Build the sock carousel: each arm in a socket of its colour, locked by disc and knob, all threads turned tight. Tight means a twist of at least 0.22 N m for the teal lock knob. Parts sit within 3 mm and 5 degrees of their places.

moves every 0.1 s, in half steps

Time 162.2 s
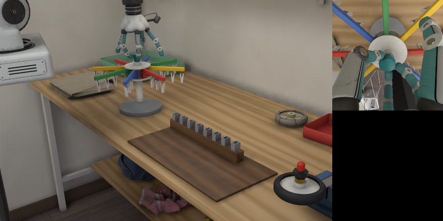C522 R466598644500600501467501406033t500475646i589471645m514519646r487521646l404469642e417467586

R499498497500418500500t500497499
R499498497500402500500t500497500
R499498497501398498500t500499501i510497495m502503501r498501501l493498495
R499498497501398498500i516495491l489496492
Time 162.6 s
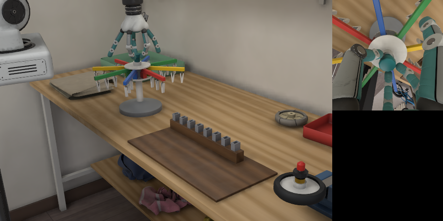C522 R466598644500600500534500406039t500472646i590471644m516521646r485524645l403468642e417467586

R499496497500396500500t500500501i514495492r498500501l488496491
R499496497500396500500i512496491m501502500l491497493
R499498497500396500500t500499500i510496492l494498495
R499498497500396500500i508497493l496499496
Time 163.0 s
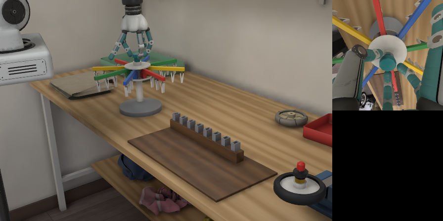C522 R466598644500600500591500457042t500471647i607465634m517523647r483524646l391464633e416467586

R498498499500398500500l497499497
R499498497500398500500l497499497
R499498497500396500500i503499497l497499497
R499498497500396500500i503499498l496499496
